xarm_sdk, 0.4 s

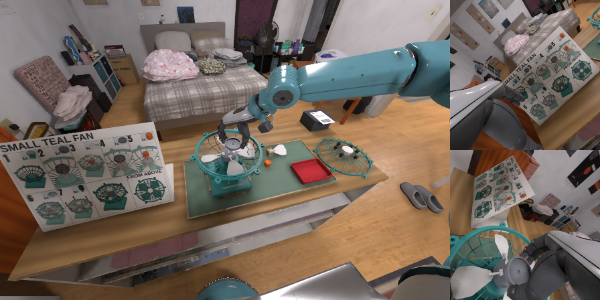R 504 -136 214, -1 0 -100, 70 71 0, 48, tips 15 16 125, 24 79 125, 6 78 125. L 300 427 317, 0 0 -100, -100 0 0, 96, tips 15 12 123, 21 -106 124, 4 -106 125. Base. Head -14 46. Camera 160 -20 549, 68 -17 -72, -25 -97 0
right.set_servo_cartesian([503.7, -136.2, 214.4, -179.7, -0.2, 135.4])
right.set_gripper_position(425)
right.move_thumb(14.8, 15.6, 124.6)
right.move_index(24.0, 79.0, 125.4)
right.move_middle(6.2, 78.2, 125.1)
left.set_servo_cartesian([300.3, 426.9, 316.9, 180.0, -0.1, -90.0])
left.set_gripper_position(850)
left.move_thumb(15.1, 12.0, 123.1)
left.move_index(21.2, -105.6, 124.2)
left.move_middle(4.1, -106.2, 125.3)
base.move(0.0, 0.0, 0.0)
head.move(-14.3, 45.8)

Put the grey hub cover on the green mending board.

right.set_servo_cartesian([475.4, -226.7, 215.7, -179.7, -0.2, 135.4])
right.set_gripper_position(297)
right.move_thumb(15.3, 26.3, 123.5)
right.move_index(23.5, 73.8, 125.4)
right.move_middle(6.2, 73.1, 124.2)
left.set_servo_cartesian([300.0, 426.7, 317.0, 180.0, 0.0, -90.0])
